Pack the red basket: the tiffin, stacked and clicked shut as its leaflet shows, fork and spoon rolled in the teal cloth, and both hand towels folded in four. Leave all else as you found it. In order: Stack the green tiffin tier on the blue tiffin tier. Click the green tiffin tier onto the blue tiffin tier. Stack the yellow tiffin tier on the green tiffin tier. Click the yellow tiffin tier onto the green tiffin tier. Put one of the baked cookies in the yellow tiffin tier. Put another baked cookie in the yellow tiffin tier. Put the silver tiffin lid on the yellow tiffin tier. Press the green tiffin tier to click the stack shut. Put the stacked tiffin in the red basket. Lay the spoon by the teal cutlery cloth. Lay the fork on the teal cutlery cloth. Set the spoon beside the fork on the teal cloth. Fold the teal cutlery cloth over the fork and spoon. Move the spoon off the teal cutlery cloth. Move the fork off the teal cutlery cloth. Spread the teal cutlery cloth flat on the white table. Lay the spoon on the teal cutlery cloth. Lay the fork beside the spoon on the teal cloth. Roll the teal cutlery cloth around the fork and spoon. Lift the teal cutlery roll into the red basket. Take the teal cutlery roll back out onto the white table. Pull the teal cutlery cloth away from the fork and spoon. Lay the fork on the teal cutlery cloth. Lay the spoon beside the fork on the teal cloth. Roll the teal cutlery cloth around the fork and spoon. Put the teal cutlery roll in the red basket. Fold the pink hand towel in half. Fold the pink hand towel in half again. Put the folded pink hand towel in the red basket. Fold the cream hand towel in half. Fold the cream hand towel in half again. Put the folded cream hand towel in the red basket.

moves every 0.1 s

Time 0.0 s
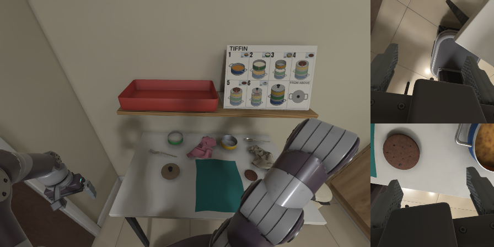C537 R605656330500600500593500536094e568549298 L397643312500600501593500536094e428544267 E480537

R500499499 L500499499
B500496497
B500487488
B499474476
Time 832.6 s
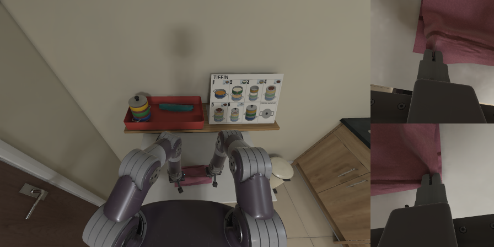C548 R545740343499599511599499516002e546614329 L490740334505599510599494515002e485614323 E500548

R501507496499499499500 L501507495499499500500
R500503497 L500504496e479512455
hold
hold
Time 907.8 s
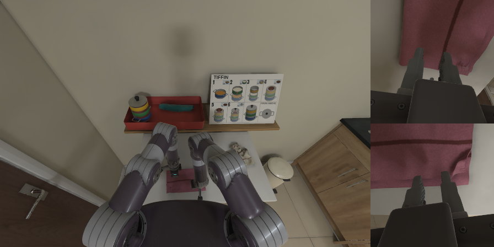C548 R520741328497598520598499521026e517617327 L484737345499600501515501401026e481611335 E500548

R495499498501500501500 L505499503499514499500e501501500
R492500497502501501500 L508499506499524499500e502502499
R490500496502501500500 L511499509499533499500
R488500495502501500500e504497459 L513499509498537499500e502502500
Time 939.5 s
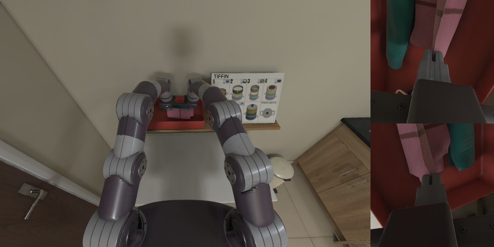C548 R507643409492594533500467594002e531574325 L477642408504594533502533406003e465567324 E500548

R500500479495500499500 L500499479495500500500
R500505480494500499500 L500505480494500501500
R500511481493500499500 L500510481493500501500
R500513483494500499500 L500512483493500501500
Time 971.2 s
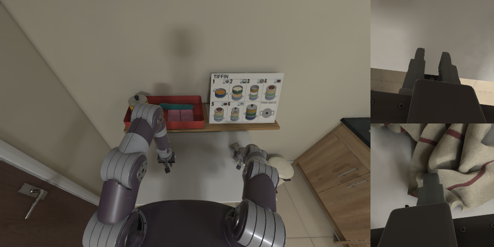C548 R605749384514592536597494478000e580640326 L475704347502600507600498501023e471580328 E500548

R499502498
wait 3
R499498498
R499496498500500500510
R499492498500499501507
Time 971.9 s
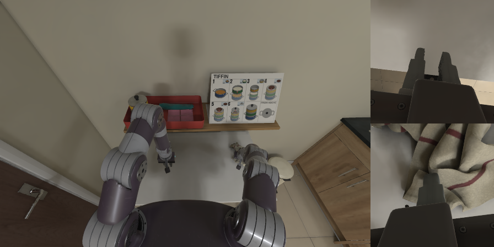C548 R605749384514593535597494478006e580639326 L475704347502600507600498501023e471580328 E500548

R499487497500499501504
R499485497501499501500
R499485498501499502513
R499485498500499503500
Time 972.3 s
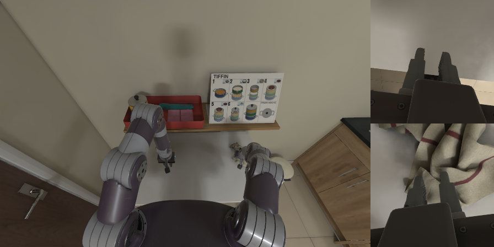C548 R604744383511592536598496480023e580635325 L475704347502600507600498501023e471580328 E500548

R499486497500499503507
R499488497501499502500
R499491498501499502500
hold
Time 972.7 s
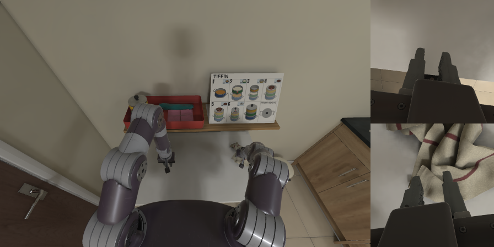C548 R604739383508593537598500481030e581631323 L475704347502600507600498501023e470580328 E500548

R499498499
hold
hold
R496498498499498500500
R493499497499495500504
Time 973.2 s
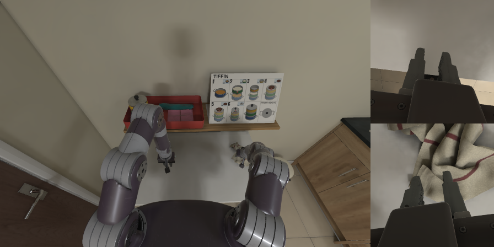C548 R604739383507593537598500482030e581631323 L475704347502600507600498501023e470580328 E500548

R489499497499491500500
R487500496498489500503
R487501496498488500500
R488502497498487500500
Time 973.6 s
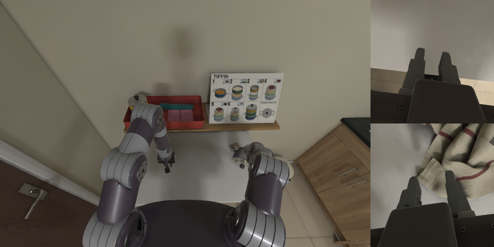C548 R599740382501594535600500497037e580632322 L475704347502600507600498501023e471580328 E500548

R490504497498487500500
R492506496498488500500
R493509496497488500500
R495510497498488500500
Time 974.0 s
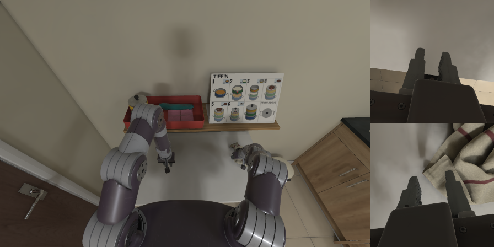C548 R596742381495595531599500515037e579635321 L475704347502600507600498501023e471580328 E500548

R496512497499492500500
R498512498
R499510499
R499507499500500500500
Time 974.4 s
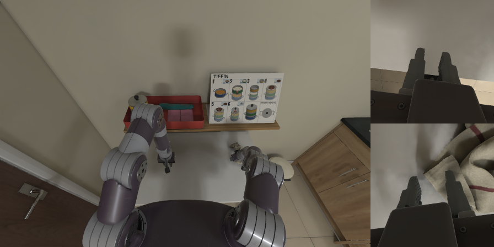C548 R595748380493595530598500522037e579642321 L475704347502600507600498501023e470580328 E500548

R499504498
hold
hold
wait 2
R499499500
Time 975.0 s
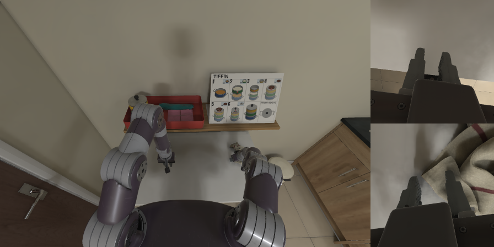C548 R595749380493595530597500522037e579643320 L475704347502600507600498501023e471580328 E500548

R499500500
hold
R501500499500500500488
R503500500
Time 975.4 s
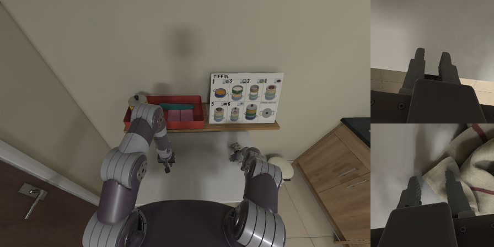C548 R595750381493595530597500522037e579644320 L475704347502600507600498501023e471580328 E500548

R504500500500500500484
R505499500
R505500500500500500493
R504500500500500500493
